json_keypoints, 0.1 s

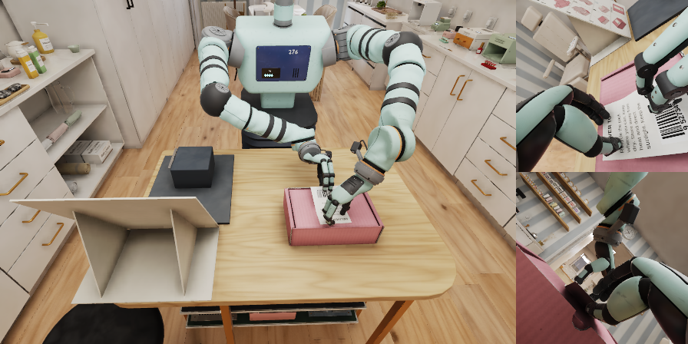R 583 78 91, 82 5 -57, 57 11 82, 14, tips 13 26 104, 17 53 105, 2 52 104. L 666 84 79, 0 -1 -100, -51 86 -1, 29, tips 13 -17 105, 18 -59 105, 4 -59 105. Base. Camera 1085 -114 565, -77 2 -64, 3 100 0
{"right": {"points": [485.2, 71.8, 159.3, 573.8, 75.9, 76.7, 593.0, 79.6, 104.4], "thumb": [12.7, 26.0, 104.3], "index": [17.2, 52.7, 105.3], "middle": [2.3, 52.3, 104.4]}, "left": {"points": [665.7, 85.0, 199.3, 653.3, 105.3, 79.2, 678.2, 63.3, 79.4], "thumb": [12.6, -17.3, 104.7], "index": [17.8, -58.6, 104.9], "middle": [3.5, -59.0, 104.6]}, "base": [0.0, 0.0, 0.000]}

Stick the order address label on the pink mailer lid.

{"right": {"points": [478.2, 71.8, 160.7, 564.4, 75.5, 74.7, 588.1, 80.1, 108.8], "thumb": [13.2, 19.6, 104.2], "index": [18.0, 54.4, 105.1], "middle": [3.1, 55.0, 105.4]}, "left": {"points": [665.7, 85.2, 188.4, 651.9, 107.5, 68.5, 678.5, 62.5, 68.4], "thumb": [12.6, -18.0, 104.3], "index": [17.8, -63.5, 105.9], "middle": [3.4, -62.6, 106.4]}}
